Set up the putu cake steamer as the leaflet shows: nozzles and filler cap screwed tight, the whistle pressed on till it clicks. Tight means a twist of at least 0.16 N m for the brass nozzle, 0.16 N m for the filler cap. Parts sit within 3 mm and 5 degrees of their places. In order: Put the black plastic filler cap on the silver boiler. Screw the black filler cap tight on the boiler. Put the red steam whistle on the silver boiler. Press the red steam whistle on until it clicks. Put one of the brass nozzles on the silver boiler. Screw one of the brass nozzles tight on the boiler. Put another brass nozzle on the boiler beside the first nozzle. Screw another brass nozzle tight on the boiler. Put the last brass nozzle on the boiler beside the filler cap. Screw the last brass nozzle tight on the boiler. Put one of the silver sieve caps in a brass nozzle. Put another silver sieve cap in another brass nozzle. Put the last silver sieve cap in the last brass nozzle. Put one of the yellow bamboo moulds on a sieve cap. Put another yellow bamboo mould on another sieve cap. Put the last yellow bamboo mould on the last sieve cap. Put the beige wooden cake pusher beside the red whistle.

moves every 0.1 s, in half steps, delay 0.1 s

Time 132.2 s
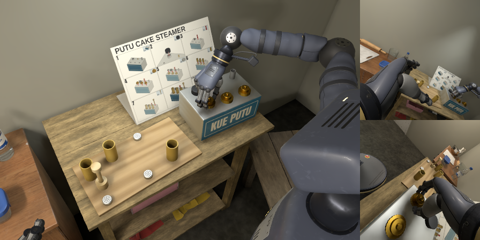C548 R528677431500600500433500426038t515519624i524572625m507573625r489542556l478542551e617625430 L462614287535532588590515458096t515512623i521394624m504394625r487393622l472396602e469683230

R500508498
R500508500
R502508500
R500504500
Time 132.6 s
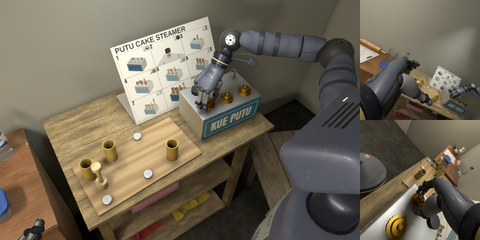C548 R528679431500600500433500426038t515519624i524572625m507573625r489542556l478542551e617626430 L462614287535532588590515458096t515512623i521394624m504394625r487393622l472396602e469683230

hold
hold
R500504500500524500500
R500504500500550500500
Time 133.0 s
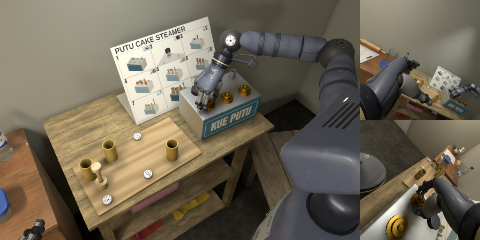C548 R528679431500600500431500428038t515519624i524572625m507573625r489542556l478542551e617626430 L462614287535532588590515458096t515512623i521394624m504394625r487393622l472396602e470683230

R502504501500570500500
R500504502500584500500
R500504500500588500500
R502504500500584500500
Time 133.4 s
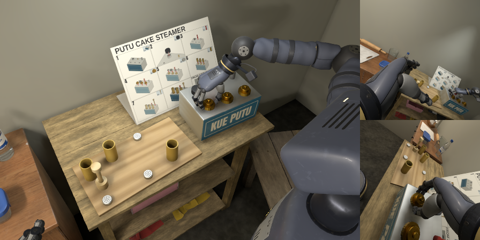C548 R528679431501600500403501475038t515519624i524572625m507573625r489542556l478542551e627628427 L462614287535532588590515458096t515512623i521394624m504394625r487393622l472396602e470683230

R500504500500580500500
R500504500500580500500
R502502500500582500500e492490502
R502502500500586500500
